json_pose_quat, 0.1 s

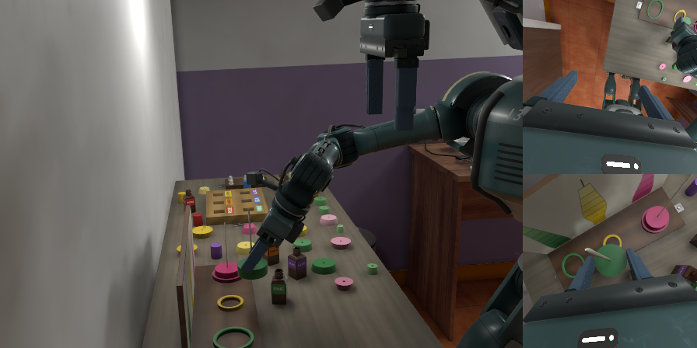R 563 -55 117, 53 -17 -83, -29 -96 1, 57. L 395 222 435, 0 0 -100, 0 -100 0, 110. Base. Camera 612 898 554, -7 -96 -27, -100 9 -4
{"right": {"position": [0.563, -0.055, 0.117], "rotation": [0.049, 0.946, -0.138, 0.288], "gripper": 0.057}, "left": {"position": [0.395, 0.222, 0.435], "rotation": [0.000, -1.000, 0.000, 0.000], "gripper": 0.110}, "base": [0.000, 0.000, 0.000]}

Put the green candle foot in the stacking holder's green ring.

{"right": {"position": [0.574, -0.007, 0.103], "rotation": [0.038, 0.949, -0.114, 0.292], "gripper": 0.054}, "left": {"position": [0.394, 0.222, 0.435]}}
